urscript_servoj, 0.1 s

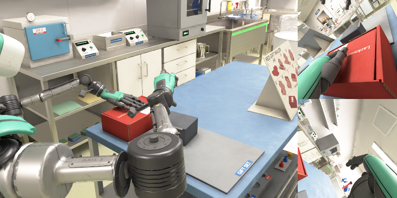R joints 114 58 -106 107 -16 -17 86, 664 -117 1059, 81 20 -55, 33 63 71, 90, tips 15 -6 124, 24 99 125, 6 99 125, -10 40 66, -21 39 59. L joints 62 41 -43 85 88 -56 -35, 631 128 888, 17 -26 -95, -51 80 -31, 28, tips 56 -104 75, 27 -143 98, -2 -151 105, -18 -146 96, -40 -122 85. Torso joints 190. Base. Camera -39 -722 1424, 64 66 -39, 70 -71 -3
servoj([1.9912, 1.0183, -1.8539, 1.8748, -0.2757, -0.2881, 1.4931]) # right
rq_move(17) # right
set_thumb([0.015, -0.006, 0.124]) # right
set_index([0.024, 0.099, 0.125]) # right
set_middle([0.006, 0.099, 0.125]) # right
set_ring([-0.010, 0.040, 0.066]) # right
set_little([-0.021, 0.039, 0.059]) # right
servoj([1.0887, 0.7140, -0.7494, 1.4791, 1.5298, -0.9844, -0.6060]) # left
rq_move(180) # left
set_thumb([0.056, -0.104, 0.075]) # left
set_index([0.027, -0.143, 0.098]) # left
set_middle([-0.002, -0.151, 0.105]) # left
set_ring([-0.018, -0.146, 0.096]) # left
set_little([-0.040, -0.122, 0.085]) # left
set_torso([0.190])
set_base([0.000, 0.000, 0.0000])

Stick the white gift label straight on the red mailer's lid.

servoj([1.9902, 1.0177, -1.8526, 1.8721, -0.2765, -0.2858, 1.4942]) # right
rq_move(18) # right
set_thumb([0.015, -0.005, 0.124]) # right
servoj([1.1242, 0.6616, -0.7911, 1.4584, 1.4750, -1.0039, -0.5545]) # left
rq_move(185) # left
set_index([0.027, -0.144, 0.096]) # left
set_middle([0.002, -0.148, 0.106]) # left
set_ring([-0.018, -0.145, 0.097]) # left
set_little([-0.040, -0.122, 0.086]) # left
set_base([0.000, 0.000, -0.0003])
